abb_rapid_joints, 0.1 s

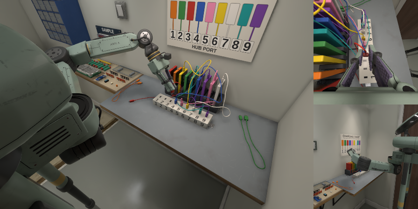R joints -72 103 81 108 -139 -73 -120, 665 -25 135, -4 -63 -77, -100 6 0, 15. Torso joints 585. Base. Camera 168 -330 534, 58 47 -66, 60 -80 -4
MoveAbsJ [-71.8,103.2,81.4,107.5,-138.7,-72.5,-120.0], vmax, fine, tool0;
g_MoveTo 15.0;
Set_torso [585.0];
Set_base [0.0,0.0,0.0];

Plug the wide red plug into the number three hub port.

MoveAbsJ [-72.7,101.8,84.3,110.5,-135.8,-67.1,-122.2], vmax, fine, tool0;
g_MoveTo 6.2;
